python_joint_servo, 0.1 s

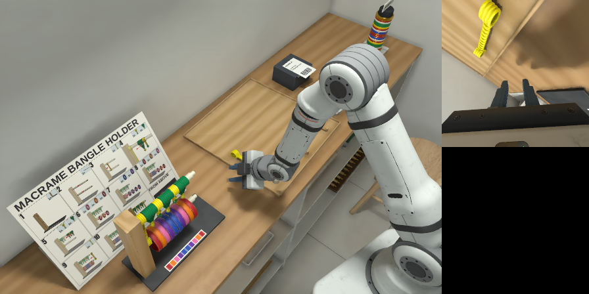R joints -10 37 132 -13 -34 -40, 578 125 66, 65 25 -72, -72 50 -48, 27. Torso joints 518. Base. Camera 15 547 1015, 54 -36 -76, -56 -83 0
arm.servo_j([-0.183, 0.651, 2.303, -0.229, -0.589, -0.697])
arm.gripper.move(0.027)
torso.move(0.518)
base.move(0.000, 0.000, 0.000)

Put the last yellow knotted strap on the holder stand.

arm.servo_j([-0.173, 0.640, 2.236, -0.182, -0.408, -0.633])
